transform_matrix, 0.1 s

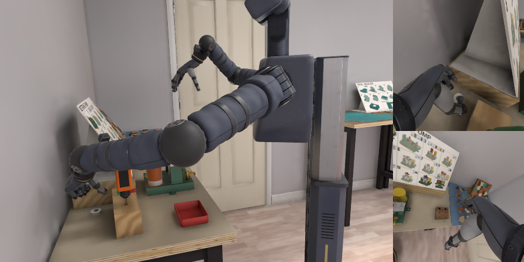R 457 -219 360, 0 0 -100, 100 0 0, 96, tips 15 -12 123, 21 106 124, 4 106 125, -13 107 122, -28 104 102. L 614 302 69, -7 -54 -84, -99 14 0, 26, tips 16 -18 107, 16 -75 107, 6 -44 75, -10 -40 66, -22 -39 60. Base. Camera 48 1011 426, 28 -94 -20, -96 -28 -5
right matrix: 0.002 1.000 -0.001 0.457 1.000 -0.002 0.000 -0.219 0.000 -0.001 -1.000 0.360; gripper: 0.096; thumb: 0.015 -0.012 0.123; index: 0.021 0.106 0.124; middle: 0.004 0.106 0.125; ring: -0.013 0.107 0.122; little: -0.028 0.104 0.102
left matrix: -0.118 -0.990 -0.074 0.614 -0.833 0.139 -0.536 0.302 0.541 -0.002 -0.841 0.069; gripper: 0.026; thumb: 0.016 -0.018 0.107; index: 0.016 -0.075 0.107; middle: 0.006 -0.044 0.075; ring: -0.010 -0.040 0.066; little: -0.022 -0.039 0.060
base: 0.000 0.000 0.000

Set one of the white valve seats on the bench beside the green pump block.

right matrix: 0.002 1.000 -0.001 0.457 1.000 -0.002 0.000 -0.219 0.000 -0.001 -1.000 0.359
left matrix: -0.119 -0.990 -0.071 0.613 -0.826 0.139 -0.546 0.302 0.550 -0.006 -0.835 0.061; thumb: 0.016 -0.019 0.107; middle: 0.007 -0.044 0.075; ring: -0.010 -0.040 0.067; little: -0.021 -0.039 0.060
